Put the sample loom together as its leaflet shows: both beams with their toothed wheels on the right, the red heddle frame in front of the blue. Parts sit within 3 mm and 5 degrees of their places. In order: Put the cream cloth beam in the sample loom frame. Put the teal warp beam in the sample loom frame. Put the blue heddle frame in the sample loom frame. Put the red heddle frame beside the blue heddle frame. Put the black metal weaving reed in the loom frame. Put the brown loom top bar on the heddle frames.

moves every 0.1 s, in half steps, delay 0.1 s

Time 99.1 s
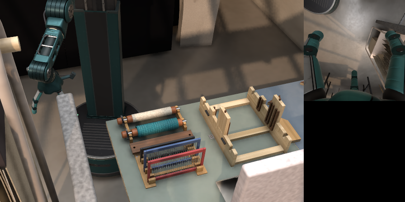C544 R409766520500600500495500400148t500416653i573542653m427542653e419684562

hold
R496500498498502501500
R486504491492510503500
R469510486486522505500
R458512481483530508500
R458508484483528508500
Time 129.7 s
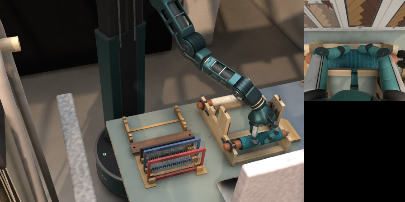C544 R614782486511594468404518519043t500480649i517510651m457525653e546717555

R500528500
R500524500
R500514500
R498504501
hold
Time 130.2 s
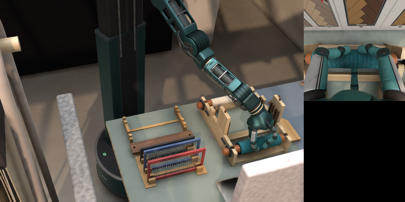C544 R615789486512594468404518519042t500481648i516509650m456525653e549713552

hold
R498502501t500503499i487493493
Rt500494501i497498497m519489496
R498502504t500478504i516509502m507496499
Rt500467504i529517502m498501500
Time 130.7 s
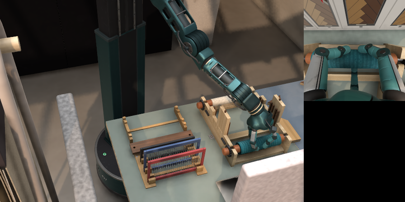C544 R615789486512594468404519519043t500480649i517510650m456525653e548713553

R498502504500502500500t500473502i529517502m496503500
Rt500486500i520512500m494503500
R500500503i507504500m497502500
hold
R500500503
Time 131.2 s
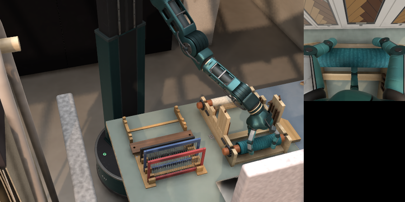C544 R614789487511594468404518520093t500446652i548528653m453527652e548714554

hold
hold
hold
R500476500t500503500i498499500m502499500
R500450500t500509500i493496500m507496500
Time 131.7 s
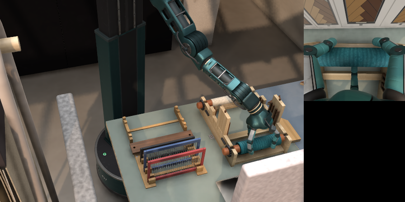C544 R614789488511594468404518520093t500446652i548527653m453527652e548715554

R497420500t500512500i490494500m510494500
R492402499t500512500i490494500m510494500
R476392495503500500500t500512500i489494500m510494500
R458396491507500502500t500512500i489494500m510494500
R435410486508500504500t500505500i491495500m509495500
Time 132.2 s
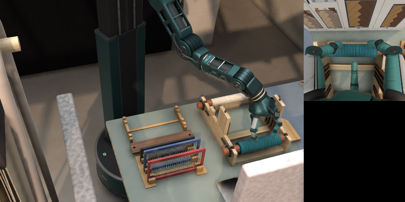C544 R612769487512594468404519520064t500462653i536521653m464521653e543721557

R415428484509500506500t500504500m505497500
R398452481511500504500i498499499m502499499
R390472480514500505500t500508498i492496497m507496497
R384490479515500506500t500501500i499499500m501499500
R386496478515500506500
